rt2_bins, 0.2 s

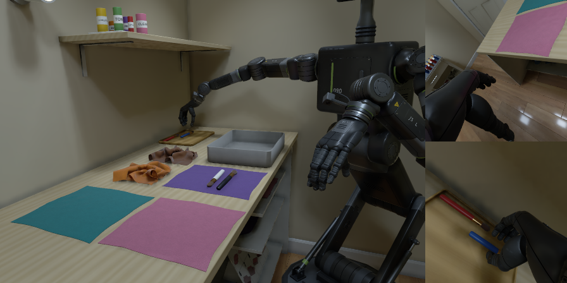R 285 -842 878, 0 1 -100, 63 -78 0, 32, tips 15 24 124, 21 70 125, 4 71 125, -12 71 122, -28 72 109. L 473 247 933, 0 0 -100, -100 0 0, 96, tips 15 12 123, 21 -106 124, 4 -106 125, -13 -107 122, -28 -104 102. Base. Camera 1060 687 1191, -51 -83 -24, -85 53 -2

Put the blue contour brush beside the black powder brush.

0 126 115 113 128 128 128 171 128 128 128 128 128 128 128 128 128 128 128 128 128 128 128 128 128 128 128 128 128 0 128 128 128 128 128 128 128 128 128 128 128 128 128 128 128 128 128 128
